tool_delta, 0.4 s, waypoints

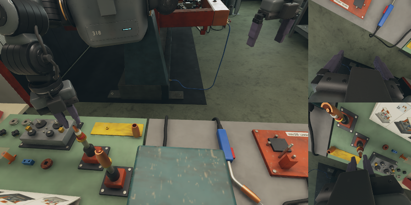R -275 355 308, 0 100 0, -87 0 -49, 23. L 364 241 534, 0 100 0, -99 0 -17, 94. Base. Camera 1451, -4 69 72, 100 6 0

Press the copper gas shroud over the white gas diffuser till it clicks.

R497434491500499461526 L500500500
